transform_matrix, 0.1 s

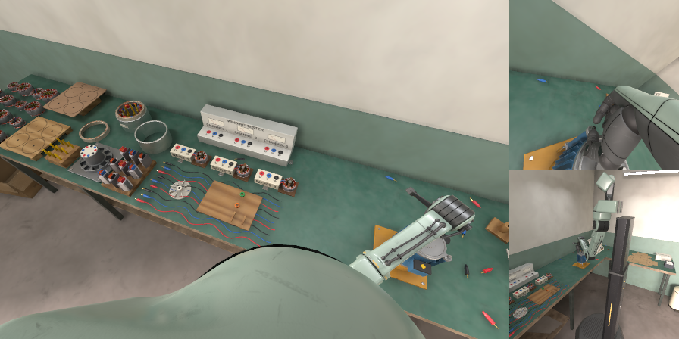R 588 -435 183, 3 -3 -100, 69 -72 4, 5, tips 22 39 128, 24 74 130, 8 52 89, -14 48 80. Base. Head 19 54. Camera 99 24 923, 55 19 -81, 33 -94 0
matrix: 0.724 0.689 0.031 0.588 0.689 -0.724 -0.032 -0.435 0.000 0.045 -0.999 0.183; gripper: 0.005; thumb: 0.022 0.039 0.128; index: 0.024 0.074 0.130; middle: 0.008 0.052 0.089; ring: -0.014 0.048 0.080
base: 0.000 0.000 0.000
head: 0.336 0.950

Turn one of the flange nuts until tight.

matrix: 0.725 0.689 0.030 0.587 0.689 -0.724 -0.032 -0.435 0.000 0.044 -0.999 0.180; middle: 0.008 0.052 0.090
head: 0.333 0.950
